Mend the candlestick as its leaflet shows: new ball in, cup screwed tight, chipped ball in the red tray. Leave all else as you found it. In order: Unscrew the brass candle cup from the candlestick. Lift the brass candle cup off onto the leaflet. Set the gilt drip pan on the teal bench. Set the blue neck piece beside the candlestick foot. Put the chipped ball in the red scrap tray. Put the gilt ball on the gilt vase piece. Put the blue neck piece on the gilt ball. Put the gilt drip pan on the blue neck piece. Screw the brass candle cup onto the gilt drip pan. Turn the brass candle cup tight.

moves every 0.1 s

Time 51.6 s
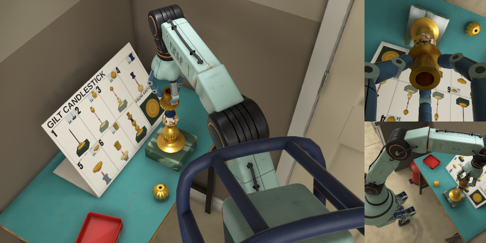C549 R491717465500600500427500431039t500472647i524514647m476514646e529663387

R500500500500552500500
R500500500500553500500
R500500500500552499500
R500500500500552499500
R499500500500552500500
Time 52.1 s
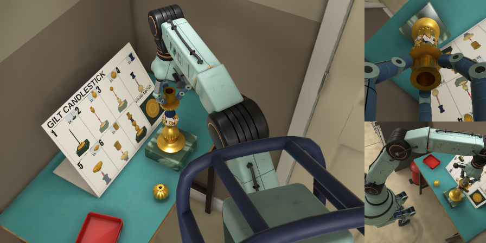C549 R491717466500600500403500523039t500472647i524514647m476514646e529663387

R500500500500553500500
R500500500500552500500
R500500500500552499500
R500500500500553499500
R500500500500552500500
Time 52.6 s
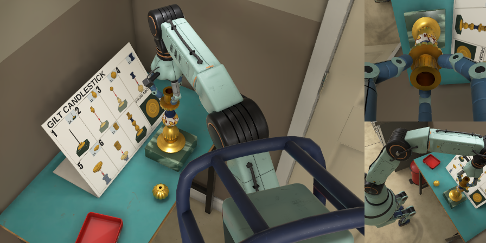C549 R491717465500600500466500594039t500472647i524514647m476514646e529663388

R500500500500552500500
R500500500500553500500
R500500500500553499500
R500500500500551499500
R500500500501552500500
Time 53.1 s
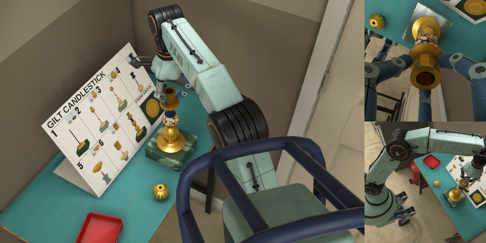C549 R491717466500600500560500580039t500472647i524514647m476514646e529663388

R500500500501553500500
R500500500500553499500
R500500500500552499500
R500500500500552500500
R500500500500552500500
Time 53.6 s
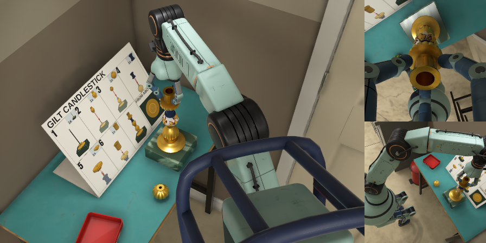C549 R491717466500600500600500493039t500472647i524514647m476514646e529663387

R500500500500552499500t500506499i494497499m504498500
R500500500500553499500
R500500500501548499500t500506500m504498500
R500500500500530500500t500499500i499500500m504498500
R500500499500511500500t500503498i496498498m504497498
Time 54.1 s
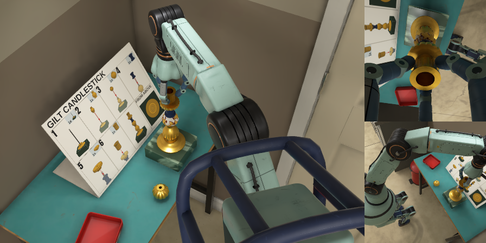C549 R491717466500600500567500426032t500475647i521511647m480513647e529663388

Rt500509496i488494495m510493495
R500500500500496500500t500515494i483491491m516490491
R500499500500477500500t500512496i486493494m512492494
R500499500500457500500m512492494
R500499500500448501500i487492494m513492494
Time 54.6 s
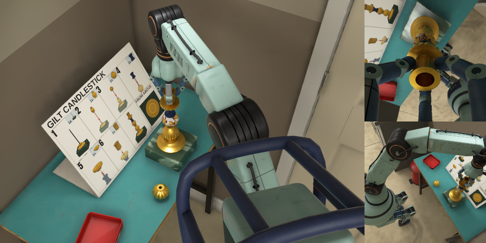C549 R491718466500600500592500461029t500477646i519511646m480512646e529663387

R500499499500446501500t500513495i485490493m515490493
R500499499500446500500t500514494i484489491m517489491
R500499499500447500500t500515493i483489490m518489490
R500499499499446501500
R500499499499447501500
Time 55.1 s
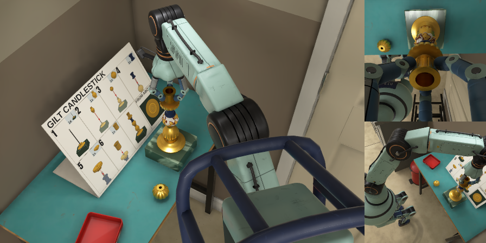C549 R491718466500600500582500558029t500477646i519511646m481512646e529663387

R500499499500446500500m517488491
R500499499500446500500
R500499499500446501500
R501499499500447501500
R501499499500446500500
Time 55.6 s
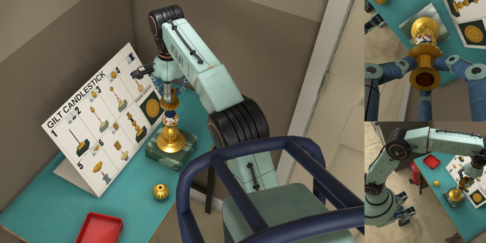C549 R491717466500600500494499600029t500478646i519511646m481512646e529662387

R501499499499446500500
R501499500499447500500
R501499500500446500500
R501499499500447501500
R501499500499446501500
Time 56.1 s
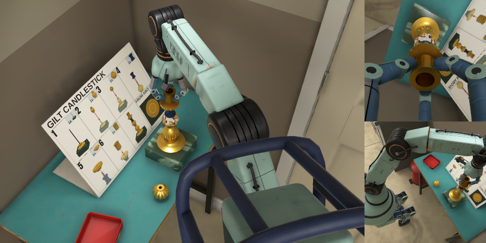C549 R491717466500600500412500547029t500478646i519511646m480511646e529663387

R501499500500446500500i484488491m517488490
R501499500500447500500
R501499500500447500500
R501499500500446500500
R501499500500446500500
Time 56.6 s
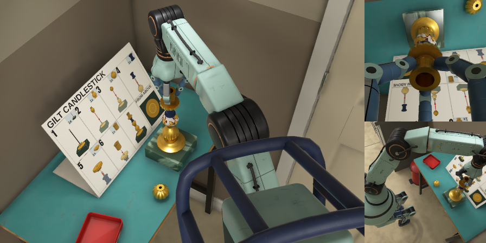C549 R491717465500600500413500450029t500478646i519511646m480511646e529663387

R500499500499446500500
R500499500499447500500
R500499500500447501500
R500499500500446501500
R501499500500450500500
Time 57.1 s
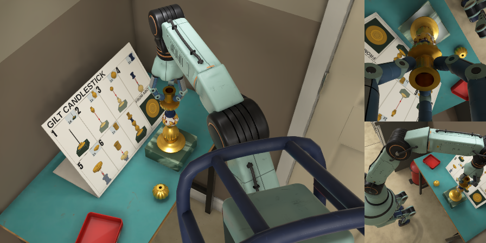C549 R491717465500600500496500400029t500477646i519511646m481511646e529663387

R500498500500469500500
R500497500
hold
R500499500500500500500
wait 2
R497490497
